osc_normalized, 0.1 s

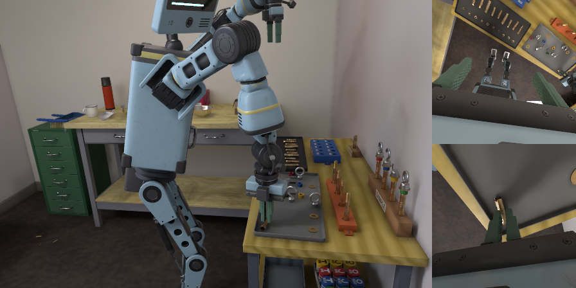R 283 -503 36, 0 0 -100, 84 -54 0, 9. L 453 26 536, 1 0 -100, 0 -100 0, 110. Base. Camera 71 -1334 558, 8 95 -31, 99 -10 -6

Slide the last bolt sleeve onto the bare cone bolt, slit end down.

[0.000, 0.000, 0.035, 0.007, 0.014, -0.049, 0.63, 0.000, 0.000, 0.000, 0.000, 0.000, 0.000, -1.00, 0.000, 0.000, 0.000]
